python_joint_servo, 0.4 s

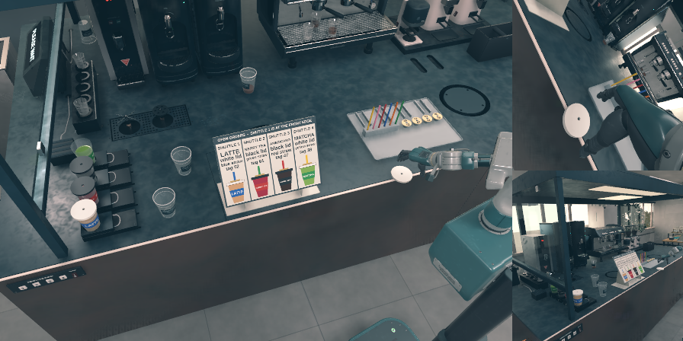R joints 53 76 -81 113 21 -37 50, 522 -305 96, 24 -18 -95, 93 31 17, 96, tips 15 -12 123, 24 104 125, 6 106 125, -10 41 66, -22 40 60. Torso joints 852. Base. Camera -165 828 1438, 56 -31 -77, -48 -88 0
arm.servo_j([0.921, 1.323, -1.421, 1.975, 0.364, -0.646, 0.877])
arm.gripper.move(0.096)
arm.move_thumb(0.015, -0.012, 0.123)
arm.move_index(0.024, 0.104, 0.125)
arm.move_middle(0.006, 0.106, 0.125)
arm.move_ring(-0.010, 0.041, 0.066)
arm.move_little(-0.022, 0.040, 0.060)
torso.move(0.852)
base.move(0.000, 0.000, 0.000)

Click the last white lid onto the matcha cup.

arm.servo_j([0.932, 1.264, -1.378, 1.923, 0.498, -0.783, 1.009])
arm.move_index(0.024, 0.106, 0.125)
arm.move_little(-0.021, 0.040, 0.060)
